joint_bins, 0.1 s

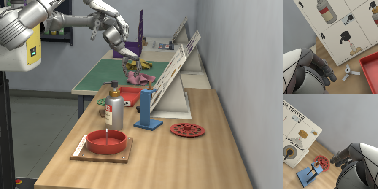R joints 61 85 -20 111 -96 94 -140, 523 -331 362, 0 0 -100, 100 1 0, 104, tips 9 -10 133, 25 112 135, 7 113 135, -11 113 131. L joints 64 64 -61 118 -129 79 -105, 579 200 89, 0 0 -100, -100 -10 0, 27, tips 15 -29 134, 25 -72 135, 6 -72 135, -11 -73 131. Torso joints 706. Base. Camera 702 -1806 577, -3 96 -29, 100 4 3

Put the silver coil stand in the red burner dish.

128 128 128 128 128 128 128 255 128 128 128 128 128 128 128 128 128 128 128 128 130 117 126 115 123 131 132 67 128 128 128 128 128 128 128 128 128 128 128 128 128 128 128 128
